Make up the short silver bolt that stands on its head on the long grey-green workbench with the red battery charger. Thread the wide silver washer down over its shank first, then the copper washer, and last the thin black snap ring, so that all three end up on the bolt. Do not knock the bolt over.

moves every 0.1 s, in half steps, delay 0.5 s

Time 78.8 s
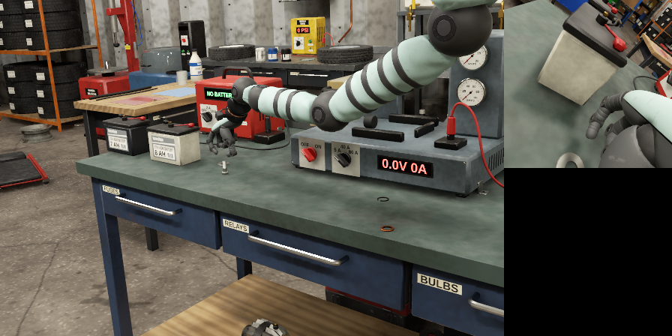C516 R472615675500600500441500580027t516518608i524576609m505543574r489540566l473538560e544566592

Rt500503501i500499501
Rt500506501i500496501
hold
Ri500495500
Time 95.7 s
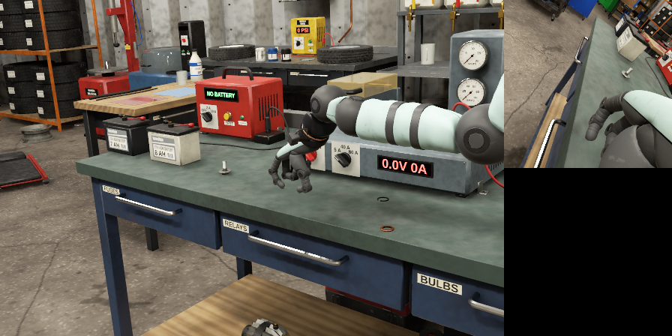C516 R521604556500600500444500583022t515521608i523572609m505544573r489540565l473537559e596560476

R589514451498510499500
R585512453500510500500
R575512459500508500500
R561510468499508497500
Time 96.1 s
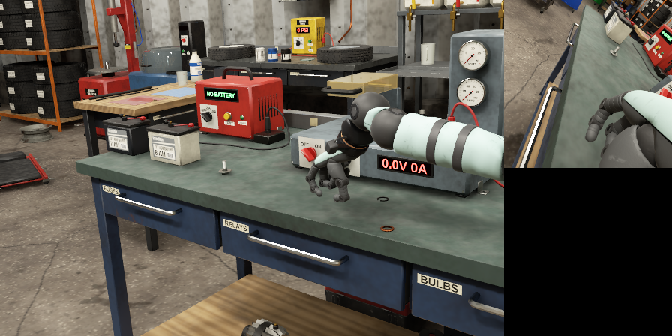C516 R541606545500600501451499587022t515521608i523572609m505544574r489540566l473537560e610569464

R535504483
hold
R499502502500500500500
hold
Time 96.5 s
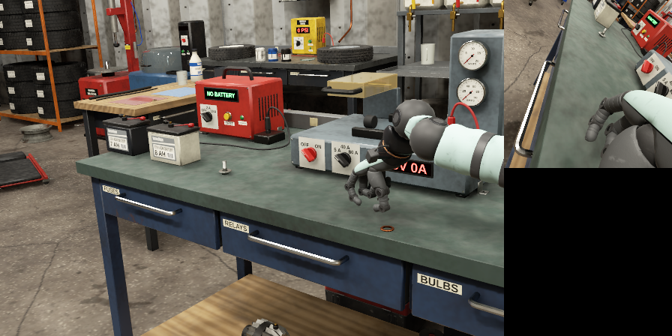C516 R560609535499600500457500590022t515521608i523572609m505544574r489540566l473537560e624573452

hold
R502526496
R503548490
R504546489
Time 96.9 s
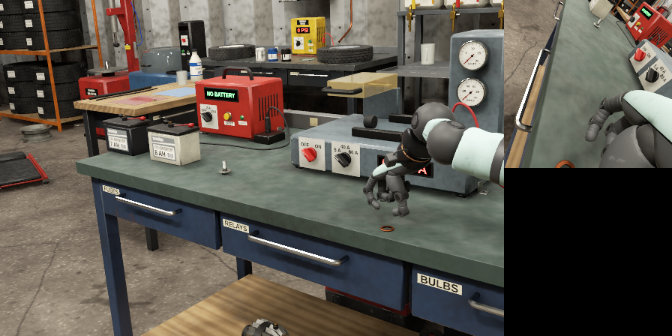C516 R564609533500600500459500591022t515521608i523572609m505544574r489540566l473537560e626573449

R500528496
R500514500
hold
hold
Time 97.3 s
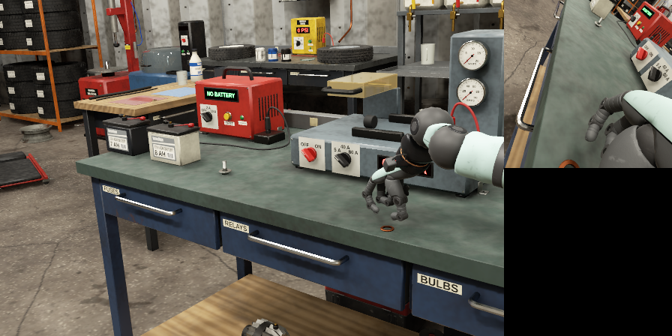C516 R564615532500600500459500591022t515521608i523572609m505544574r489540566l473537560e629573447

Rt500504501i500497501
Rt500505501i499496501
Ri499495500
Ri499495500
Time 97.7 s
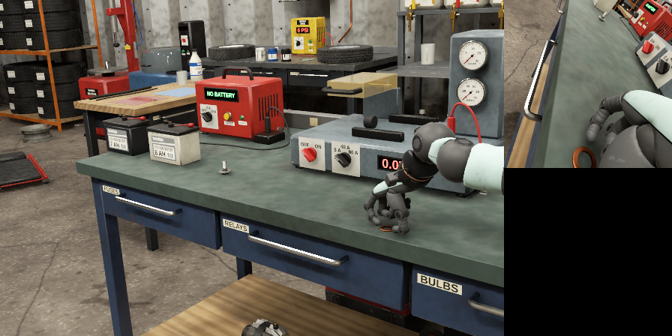C516 R564618531500600500459500591022t515521608i523572609m505544574r489540566l473537560e630573446

Rt500501500i499495500
Rt500501500i499495500
Rt500502500i500495500
Rt500500499i500499500r500500499
Rt501503499i500498498m500500497r500500497l500500498
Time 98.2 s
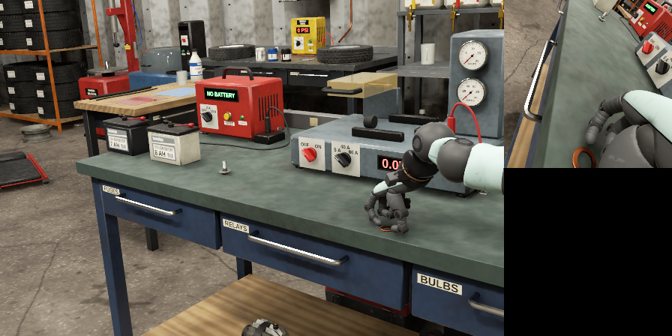C516 R564618531500600500459500591016t515525608i523567609m505544574r489540566l473537560e630573446

hold
Rt501504500i500496499m500500497r500500497l500500497
Rm500500497r500500497
Rm500500497r500500497l500500498
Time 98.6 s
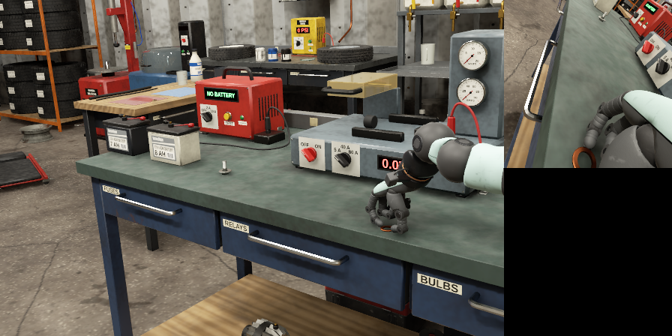C516 R564618531500600500459500591013t515525608i522563610m505544574r489540566l473537560e630573446

Rm500500497r500500497l500500498
hold
R501500498m500500497r500501498l500501498
R501492498
